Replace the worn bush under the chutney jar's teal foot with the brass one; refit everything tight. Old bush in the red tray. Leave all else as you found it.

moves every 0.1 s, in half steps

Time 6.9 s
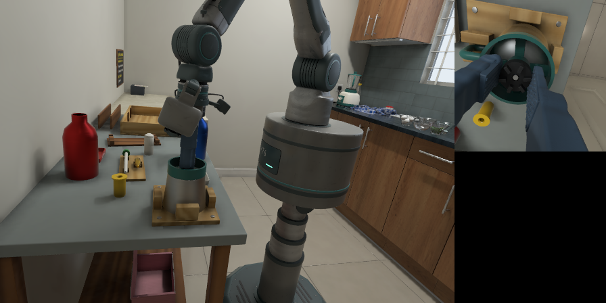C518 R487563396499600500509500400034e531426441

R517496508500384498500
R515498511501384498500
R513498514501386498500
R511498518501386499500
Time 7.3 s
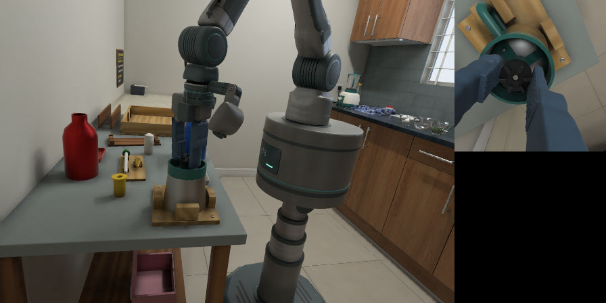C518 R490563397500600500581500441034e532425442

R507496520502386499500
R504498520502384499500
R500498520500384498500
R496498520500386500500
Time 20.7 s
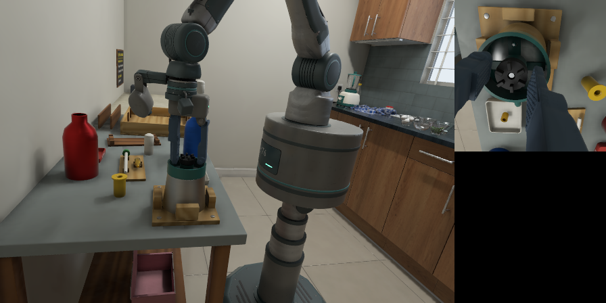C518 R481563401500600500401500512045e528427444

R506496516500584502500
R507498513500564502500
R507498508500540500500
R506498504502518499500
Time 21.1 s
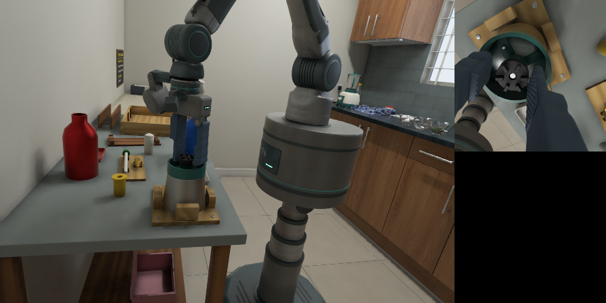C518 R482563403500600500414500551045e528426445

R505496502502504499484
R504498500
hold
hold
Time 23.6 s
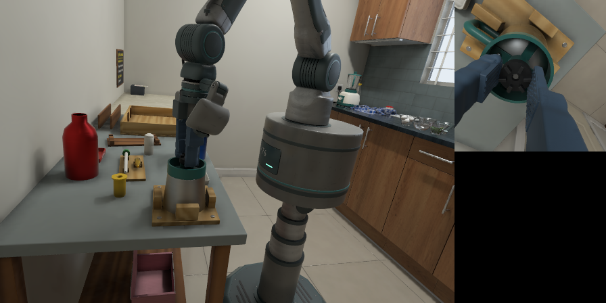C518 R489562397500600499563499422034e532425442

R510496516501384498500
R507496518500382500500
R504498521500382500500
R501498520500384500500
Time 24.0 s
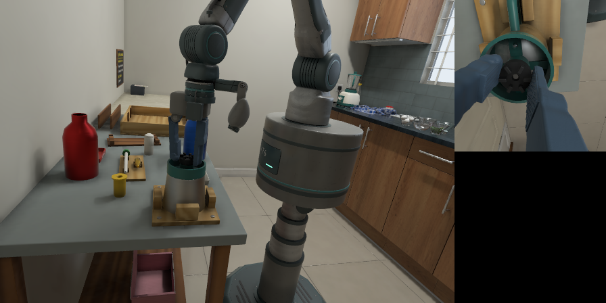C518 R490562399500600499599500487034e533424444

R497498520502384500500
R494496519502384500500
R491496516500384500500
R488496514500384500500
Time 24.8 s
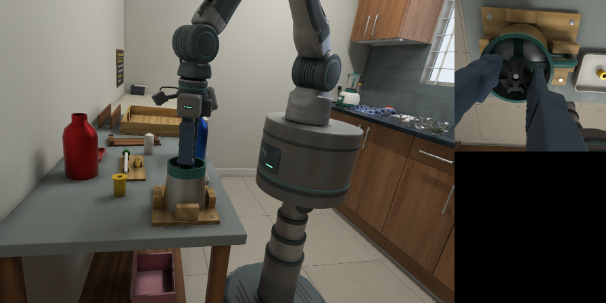C518 R486562404501600500491500600034e530424446

R490498499500424502500
R494498500500446500500
R497498501500472500500
hold
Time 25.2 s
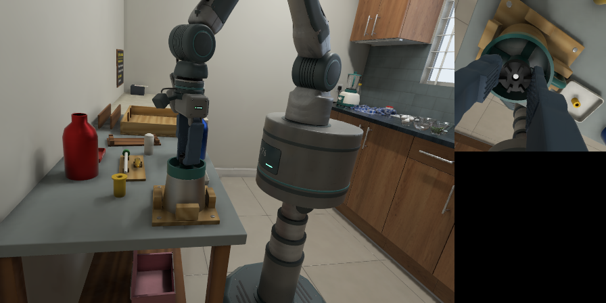C518 R484562404500600500452500587034e529425446

hold
R501496503500500500511
hold
hold
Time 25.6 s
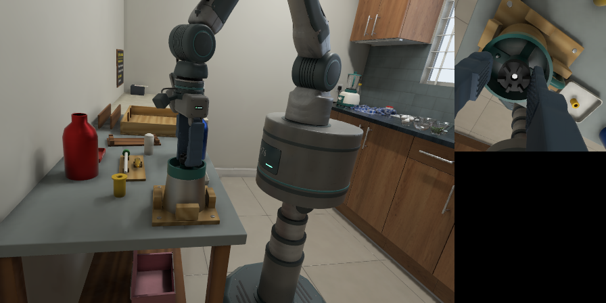C518 R484562404500600500451500587045e529424446

hold
R503498504500502500500
R503498506500518500500
R505498512500540500500
R510498512500564500500
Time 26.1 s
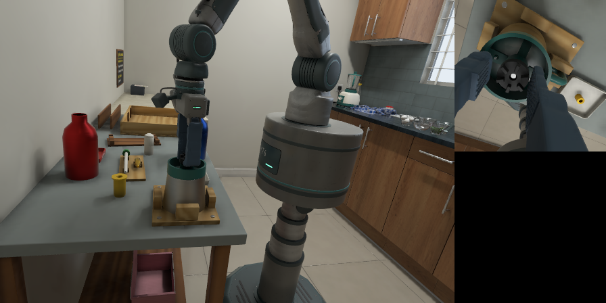C518 R484562405500600500464500593045e530424446

R517498507500584500500
R520498501500602502500
R522496498500612502500
R522496495500616500500
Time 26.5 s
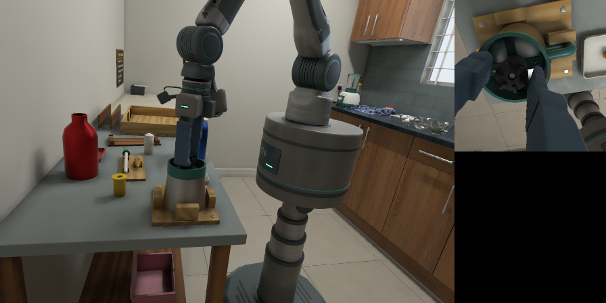C518 R488562405500600500533500594045e532423446

R518496490500616500500
R513498487500616500500
R512498483500616500500
R507498483500616500500
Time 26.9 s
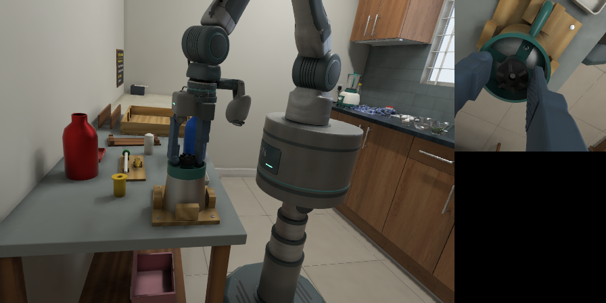C518 R491562402500600500593500536045e533423445

R505496483500616500500
R501496482500618500500
R495498482498618500500
R489498484498616501500
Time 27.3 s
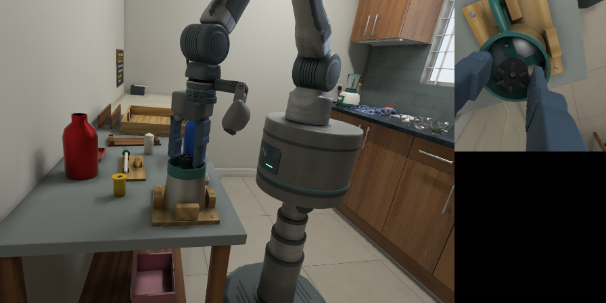C518 R491562397500600500588500453045e533424442

R487498489500616500500
R484496490501616502500
R482498494500616503500
R480498499499616502500
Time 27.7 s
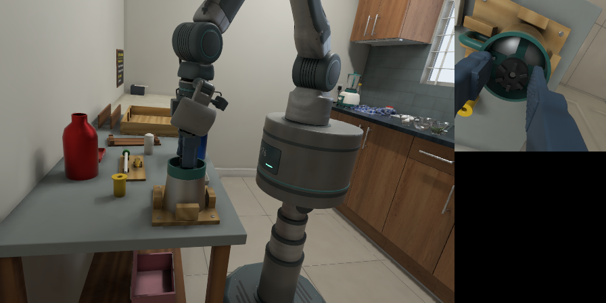C518 R488562395500600501533500405045e531426441

R480498506500616502500
R480496508500616502500
R482496510500616502500
R485496515498616501500
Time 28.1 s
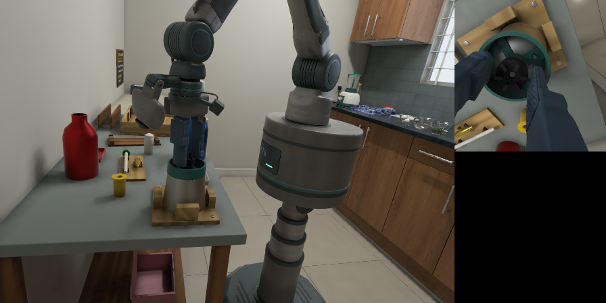C518 R483562396500600500441500419045e529427442

R490496520498616501500
R493496523500616500500
R496498523502616501500
R500498521502608501500
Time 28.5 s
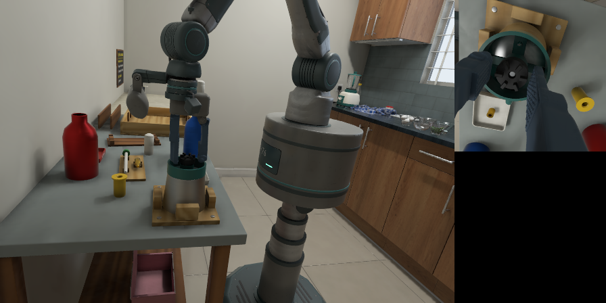C518 R481562400500600500400500492045e528427444

R502498518500594502500
R506498515500574502500
R507498510500554500500
R508496503500528500500
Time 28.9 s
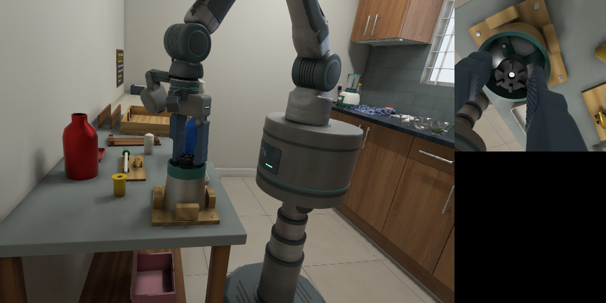C518 R481562403500600500412500547045e528426445

R507496501500510500484
hold
hold
hold
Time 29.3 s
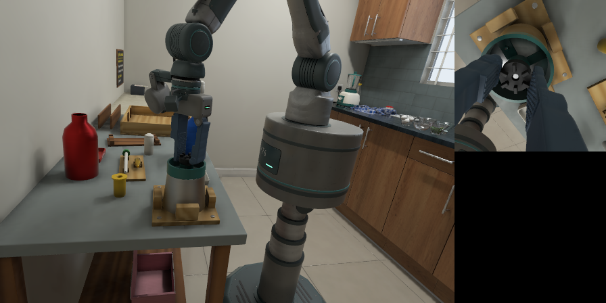C518 R482562402500600500414500551034e529425445

hold
R502498503500498500494
hold
R501498502500500500500
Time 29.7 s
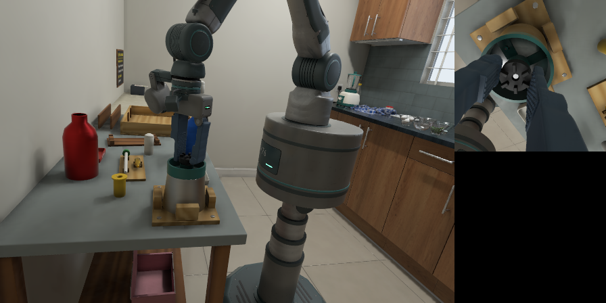C518 R482562402500600500414500551034e529425445

hold
R501498502500498500500
R500498500500480500500
R499498498500460500500
R497498495499436498500
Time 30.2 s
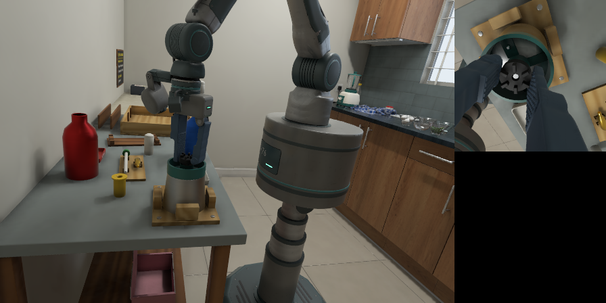C518 R482562402500600500407500538034e529426445

R498498490499416498500
R501498487500400498500
R505498486500388500500
R508498487500384500500
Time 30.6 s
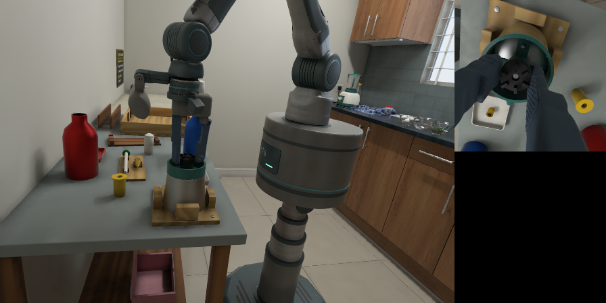C518 R482562399500600500405500468034e529427443

R510498489499384497500
R512498491499384497500
R517498494500384497500
R518498497501384497500
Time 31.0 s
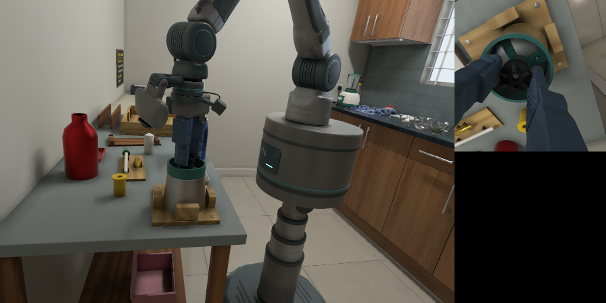C518 R484562396499600500452500412034e530427442

R518498501501384497500
R519498505500382498500
R518498509500382498500
R515498512502384499500
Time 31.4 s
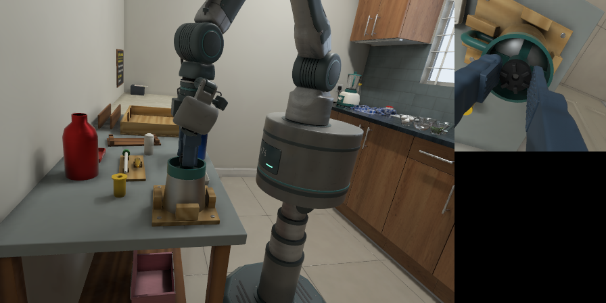C518 R488562396500600499545499411034e532425442

R513498514503384499500
R510498516501382498500
R507498518502382499500
R503498519502384499500
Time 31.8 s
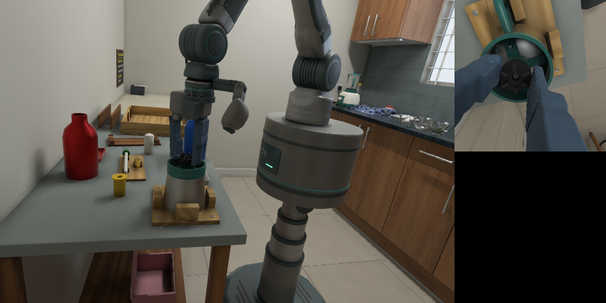C518 R490562399500600499597500476034e533424444

R501498520500384500500
R497498520500384500500
R492498519500384500500
R489498515500384500500
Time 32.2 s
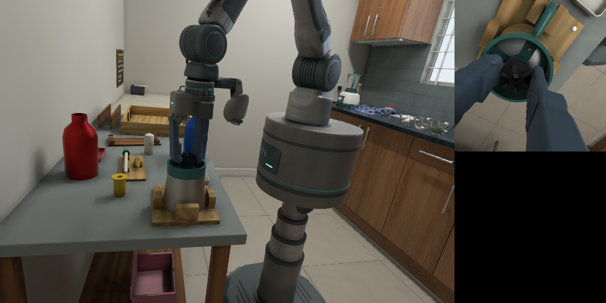C518 R489562403500600499582500558034e532423445

R488498514500382500500
R485498511500382500500
R483498507500386500500
R485498505500394500500
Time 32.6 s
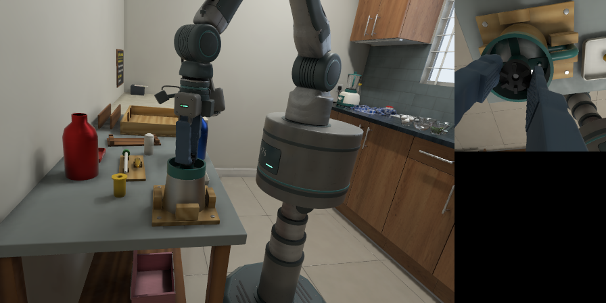C518 R486562404501600500510500600034e531424446

R486498501500404500500
R490498501500424502500
R494498500499446502500
R497498501500472500500
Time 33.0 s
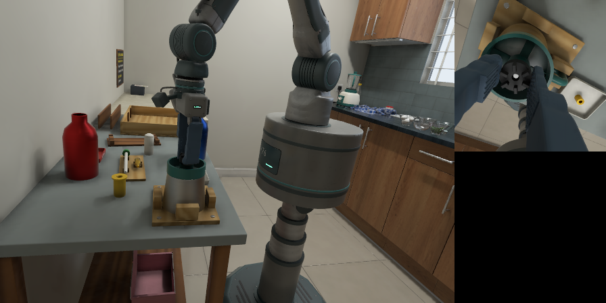C518 R484562404500600500454500589034e530424446

hold
hold
R501498503500500500511
hold
hold
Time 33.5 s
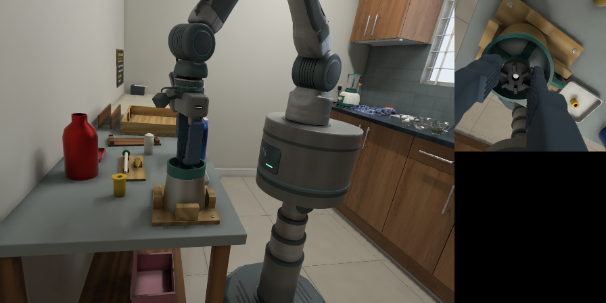C518 R484562404500600500451500587034e529424446

hold
R502498504500504500500
R505496507500520500500
R506496510499540502500
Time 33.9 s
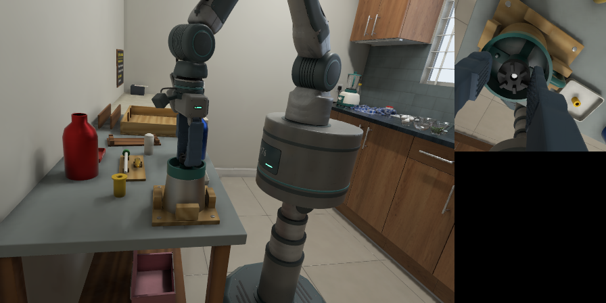C518 R484562404501600500456500590045e529424446

R511498510499564502500
R516498508500584500500
R520498503502600500500
R520498497502610500500
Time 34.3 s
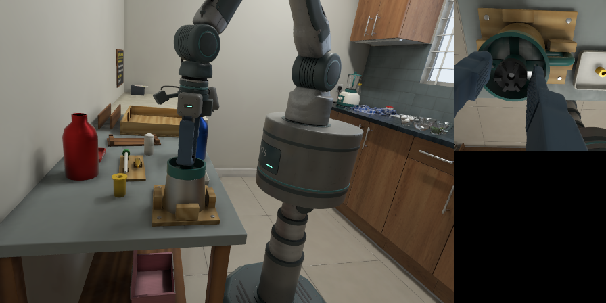C518 R487562405500600500513500599045e531423447

R521498493500616500500
R518496491500616500500
R516496488500616500500
R512496483500616500500
